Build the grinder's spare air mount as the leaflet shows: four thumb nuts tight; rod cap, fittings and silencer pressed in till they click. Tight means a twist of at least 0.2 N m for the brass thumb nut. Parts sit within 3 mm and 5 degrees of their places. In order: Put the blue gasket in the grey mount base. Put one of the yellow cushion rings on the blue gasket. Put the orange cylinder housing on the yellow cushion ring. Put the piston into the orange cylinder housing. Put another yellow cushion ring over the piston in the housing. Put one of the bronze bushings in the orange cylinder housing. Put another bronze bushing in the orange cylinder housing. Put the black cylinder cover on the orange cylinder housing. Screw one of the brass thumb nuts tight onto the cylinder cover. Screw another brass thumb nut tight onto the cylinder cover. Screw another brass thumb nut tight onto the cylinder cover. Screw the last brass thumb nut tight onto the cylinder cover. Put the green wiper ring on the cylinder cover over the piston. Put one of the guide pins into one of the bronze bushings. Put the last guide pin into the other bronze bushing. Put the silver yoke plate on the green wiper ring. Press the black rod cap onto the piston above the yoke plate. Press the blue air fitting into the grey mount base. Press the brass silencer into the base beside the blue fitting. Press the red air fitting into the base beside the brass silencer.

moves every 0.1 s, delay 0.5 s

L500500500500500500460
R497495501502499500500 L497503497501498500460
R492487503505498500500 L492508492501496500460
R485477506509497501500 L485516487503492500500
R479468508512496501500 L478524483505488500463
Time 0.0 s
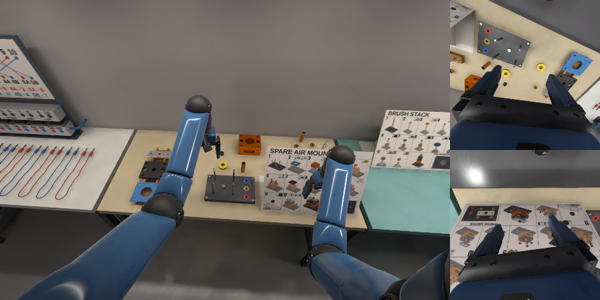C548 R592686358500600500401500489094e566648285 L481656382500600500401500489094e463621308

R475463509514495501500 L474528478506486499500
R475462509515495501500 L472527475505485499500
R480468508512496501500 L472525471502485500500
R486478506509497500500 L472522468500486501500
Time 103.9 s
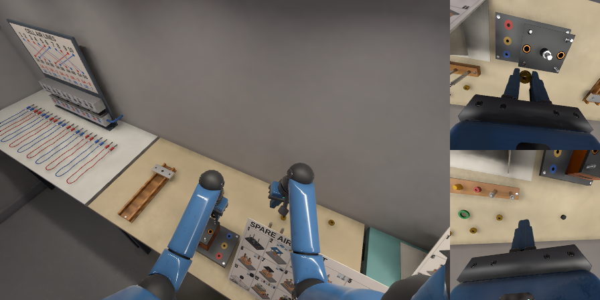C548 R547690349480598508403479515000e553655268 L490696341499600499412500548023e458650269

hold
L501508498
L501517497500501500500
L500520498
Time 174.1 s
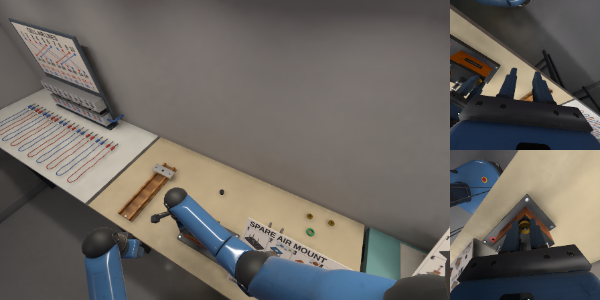C548 R461712335499600500463500593022e519644281 L424694307501598518400501501034e451655224

R501500501500511500500
hold
hold
hold
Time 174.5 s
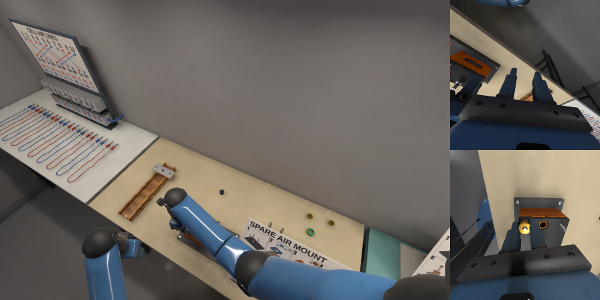C548 R461712335500600500536500593022e519644281 L424694307501598518400501501034e451655224

hold
hold
R499500500500492500500
R500500500500481500500
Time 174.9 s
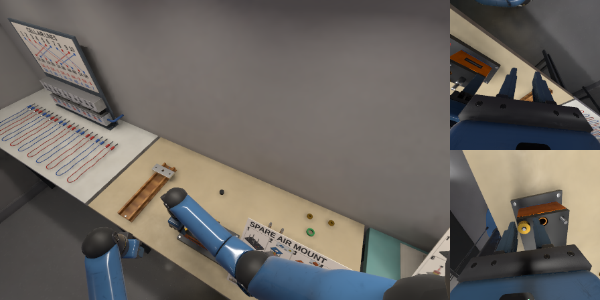C548 R461712335500600500549500587034e519644281 L423694307501598518400501501034e451655223

R500499500500467500500
R500499500500455500500
R500500500500450500500
R500500500500449500500
R500500500500449500500
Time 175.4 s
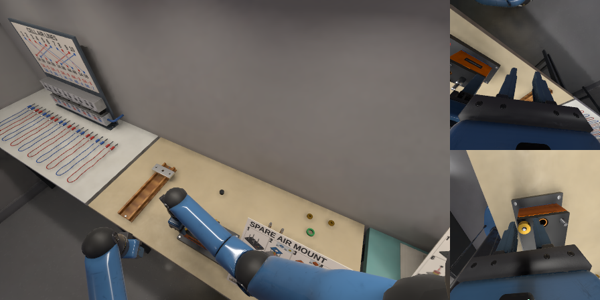C548 R461712335500600500541500591034e519644281 L424694307501598518400501501034e451655223

R500500500500448500500
R500500500500448500500
R500500499500449500500
R500499499500449500500
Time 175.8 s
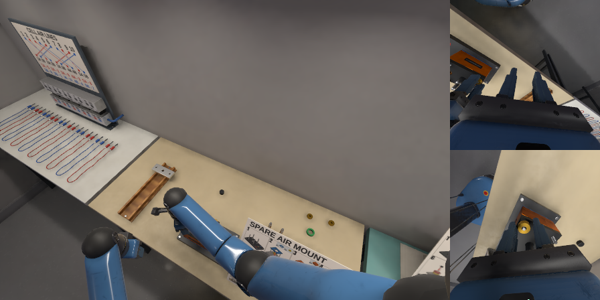C548 R461712335500600500474500597034e519644281 L423694307501598518400501501034e451655223

R501499500500449500500
R501500500500449500500
R500500500499449500500
R500500500500448500500
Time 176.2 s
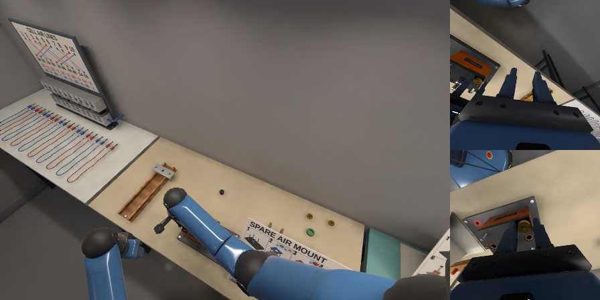C548 R461712335500600500413500550034e519644281 L423694307501598518400501501034e451655223

R500500500500448500500
R500500500500449500500
R500499500500449500500
R500499500500449500500
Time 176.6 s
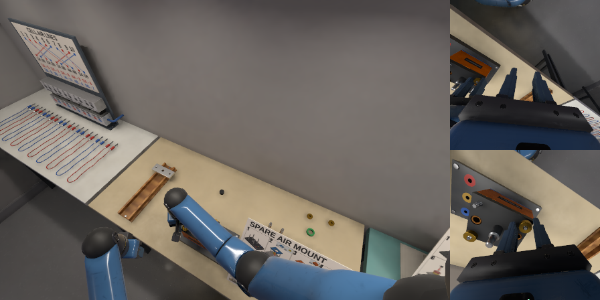C548 R461712335500600500404500474034e519644281 L423694307501598518400501501034e451655223

R500500500500449500500
R500500500500448500500
R500500500500448500500
R500499500500449500500
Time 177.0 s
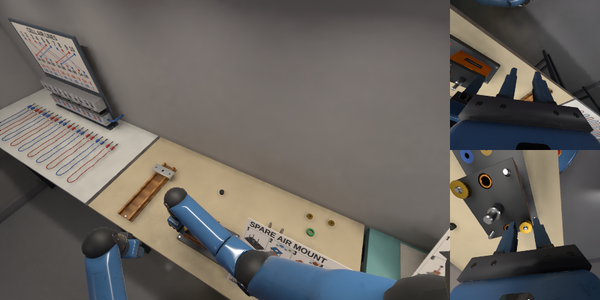C548 R461712335500600500451500413034e519644281 L423694307501598518400501501034e451655223

R500500500501449500500
R500500500501449500500
R500500499500449500500
R500499500500449500500
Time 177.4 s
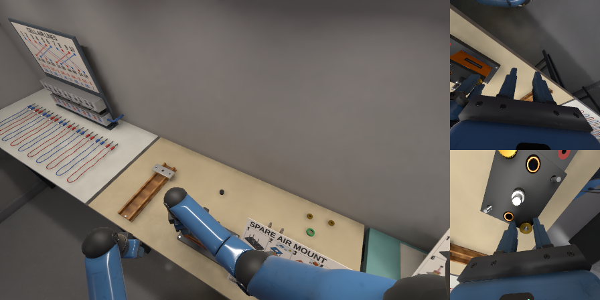C548 R461712335500600500528500404034e519644281 L423694307501598518400501501034e451655223

R500499500500449500500
R500500500500449500500
R500500500500451500483
R500500500500463500500
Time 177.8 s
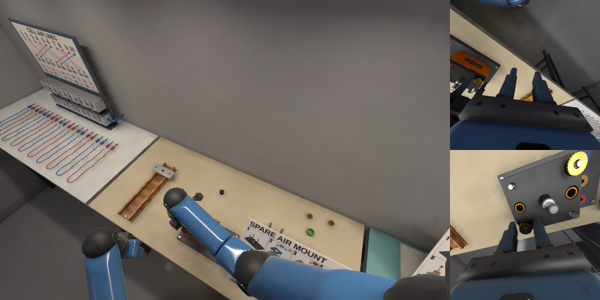C548 R461712335500600500587500451034e519644281 L423694307501598518400501501034e451655223

R500500500500479500500
R500500500500498500500
R501499500500515500500
R501499500500532500500
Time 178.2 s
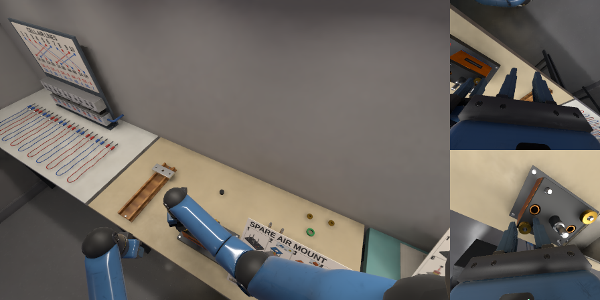C548 R461712335500600500596500527034e519644281 L423694307501598518400501501034e451655223

R501500500500545500500
R501500500500550500490
R501500500500551500500
R500500500500552500500
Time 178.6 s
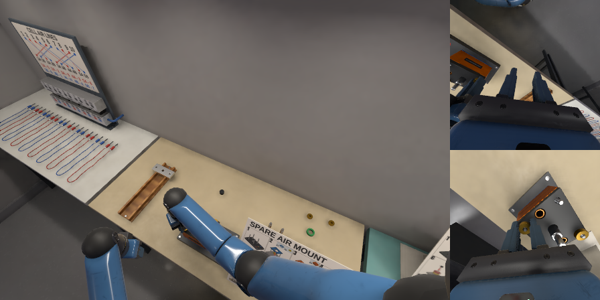C548 R461712335500600500589500546024e519644281 L424694307501598518400501501034e451655223

R500500500500552500500
R500500500500551500500
R500500500500551500500
R499500500500551500500
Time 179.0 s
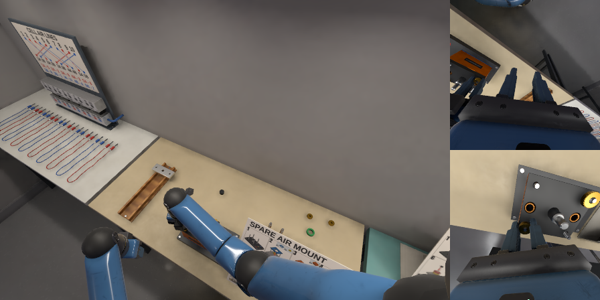C548 R461712335500600500598500481023e519644281 L423694307501598518400501501034e451655223

R499500501500552500500
R499500501500552500500
R499500501500552500500
R499500502500551500500
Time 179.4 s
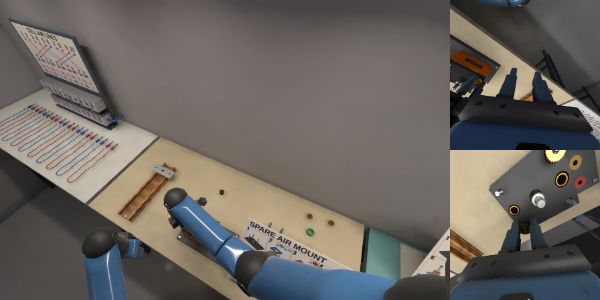C548 R461712335500600500555500417023e519644281 L423694307501598518400501501034e451655224

R499500502500551500500
R499500502500551500500
R499500502500551500500
R499500503501552500500
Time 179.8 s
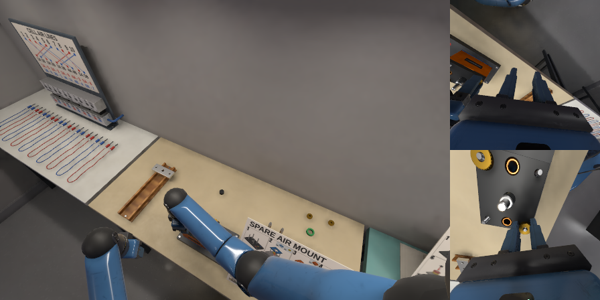C548 R461712335500600500480500402023e519644281 L423694307501598518400501501034e451655224

R499500503501552500500
R500500502501552500500
R500500501500551501500
R500500501500551501500
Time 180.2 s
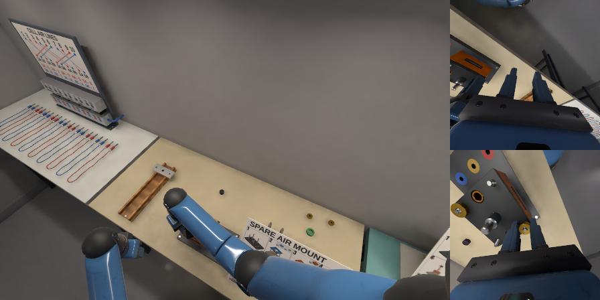C548 R461712335501600499417500445023e519644281 L423694307501598518400501501034e451655224

R500500502501551500500
R500500502501551500500
R500500502501552500500
R500500502501552500500
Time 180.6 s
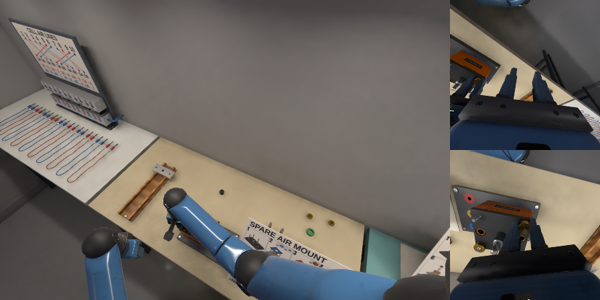C548 R461712335500600499402500521022e519644281 L423694307501598518400501501034e451655224

R500500502500551500500
R500500502500551500500
R500500502501549500514
R500500502500537500512
